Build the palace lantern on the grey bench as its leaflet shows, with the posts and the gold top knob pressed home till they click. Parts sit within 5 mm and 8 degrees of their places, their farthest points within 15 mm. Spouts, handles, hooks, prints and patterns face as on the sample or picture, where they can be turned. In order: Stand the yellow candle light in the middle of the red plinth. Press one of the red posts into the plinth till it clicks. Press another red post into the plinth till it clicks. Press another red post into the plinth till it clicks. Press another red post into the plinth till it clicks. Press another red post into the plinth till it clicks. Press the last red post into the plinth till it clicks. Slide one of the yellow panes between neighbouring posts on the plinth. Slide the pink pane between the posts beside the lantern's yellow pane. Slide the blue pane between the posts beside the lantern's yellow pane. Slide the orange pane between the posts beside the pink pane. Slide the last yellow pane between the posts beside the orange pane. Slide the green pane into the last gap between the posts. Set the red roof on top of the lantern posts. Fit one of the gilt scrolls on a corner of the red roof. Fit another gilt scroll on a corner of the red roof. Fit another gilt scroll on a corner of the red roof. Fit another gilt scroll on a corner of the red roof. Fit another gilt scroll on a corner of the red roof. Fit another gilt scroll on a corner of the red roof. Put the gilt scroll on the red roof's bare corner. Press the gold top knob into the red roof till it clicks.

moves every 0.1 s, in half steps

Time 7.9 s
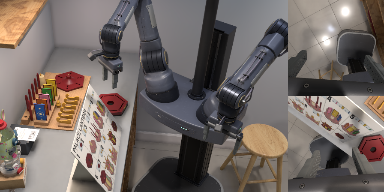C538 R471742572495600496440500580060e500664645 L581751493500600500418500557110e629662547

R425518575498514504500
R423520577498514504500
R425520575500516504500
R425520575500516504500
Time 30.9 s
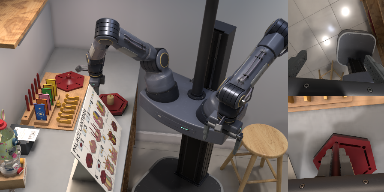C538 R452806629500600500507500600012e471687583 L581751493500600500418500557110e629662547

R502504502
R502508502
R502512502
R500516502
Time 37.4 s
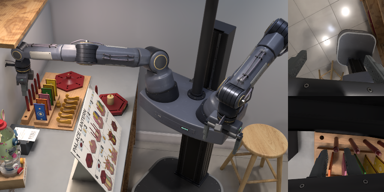C538 R369788607493600499491500600030e448717589 L581751493500600500418500557110e629662547

R502500502
R502510502
R500524500
R500548500
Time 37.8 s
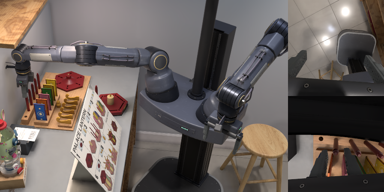C538 R368792607493600499491500600030e447719589 L581751493500600500418500557110e629662547

R502568500
R502578500
R502574500
R502556502
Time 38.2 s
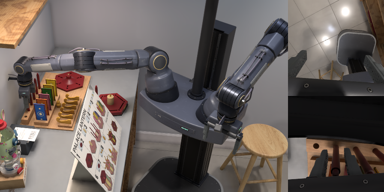C538 R368808607494600499491500600030e445727589 L581751493500600500418500557110e629662547

R502532500500500500470
R502514502
R504504502
hold
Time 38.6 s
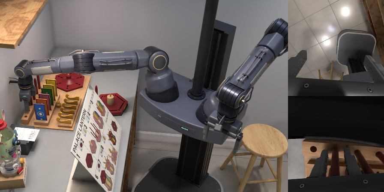C538 R368812607494600499491500600022e445730590 L581751493500600500418500557110e629662548

hold
hold
hold
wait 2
R502484500e502500494
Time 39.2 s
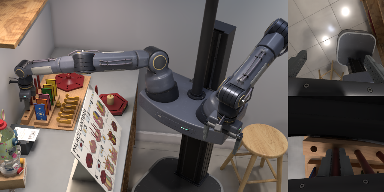C538 R368811607494600499491500600012e445730590 L581751493500600500418500557110e629662547

R502466500
R502440500
R504418502
R508406502
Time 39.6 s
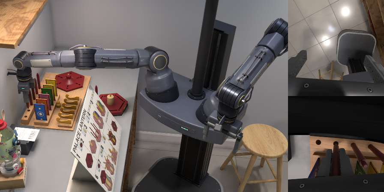C538 R369797607493600499491500600012e446723589 L581751493500600500418500557110e629662547

R514408505
R521414509e521452491
R529426512
R539440516
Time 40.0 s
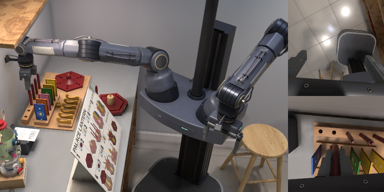C538 R373780609493600499491500600012e451712587 L581751493500600500418500557110e629662547

R547450521
R559462526
R564474528
R572486533e541456483
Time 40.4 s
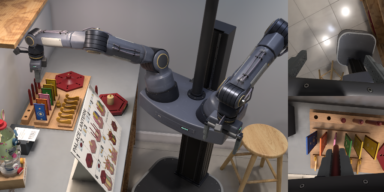C538 R386773615493600499491500600012e459699585 L581751493500600500418500557110e629662547

R580496535e541458483
R586510537e541460487
R592518542e539460492
R594526542e536464498
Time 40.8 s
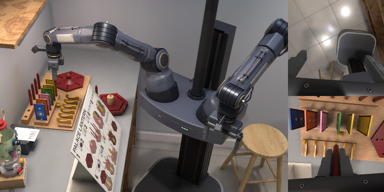C538 R402775622493600499491500600012e468690582 L581751493500600500418500557110e629662547

R594532542e530468504
R594536542e523472509
R595536544e521472515
R595536544e517474521
